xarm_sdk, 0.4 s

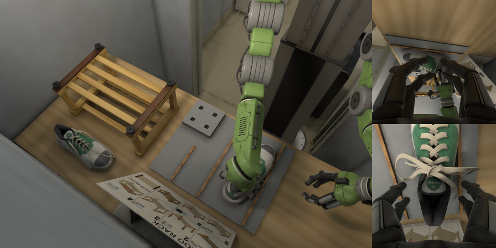R 557 23 74, -15 1 -99, 9 100 -1, 110, tips 19 -63 147, 18 63 147, -18 63 147, -18 -63 147. L 478 224 176, 10 -56 -82, 98 18 0, 23, tips 18 19 146, 18 -19 146, -18 -8 147, -18 31 147. Base. Camera 878 60 1024, -38 -31 -87, -57 82 -4
right.set_servo_cartesian([557.1, 22.5, 74.2, -179.6, -8.6, 174.6])
right.set_gripper_position(740)
right.move_thumb(18.5, -63.1, 146.7)
right.move_index(18.4, 62.8, 146.6)
right.move_middle(-18.4, 62.8, 146.9)
right.move_ring(-18.4, -62.7, 146.6)
left.set_servo_cartesian([478.0, 223.9, 175.8, 180.0, 34.7, 100.3])
left.set_gripper_position(154)
left.move_thumb(18.1, 19.5, 146.3)
left.move_index(18.4, -19.5, 146.2)
left.move_middle(-18.4, -7.9, 146.8)
left.move_ring(-18.4, 31.0, 146.5)
base.move(0.0, 0.0, 0.0)

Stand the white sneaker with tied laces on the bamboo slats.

right.set_servo_cartesian([554.3, 22.9, 58.7, -179.8, -8.3, 174.6])
right.set_gripper_position(739)
right.move_thumb(18.5, -62.8, 147.1)
right.move_index(18.4, 62.7, 146.8)
right.move_middle(-18.4, 62.9, 147.0)
right.move_ring(-18.4, -63.3, 147.1)
left.set_servo_cartesian([477.9, 224.1, 175.6, 180.0, 34.7, 100.3])
left.set_gripper_position(153)
left.move_index(18.4, -19.6, 146.1)
left.move_middle(-18.4, -7.2, 146.0)
left.move_ring(-18.4, 31.3, 146.4)
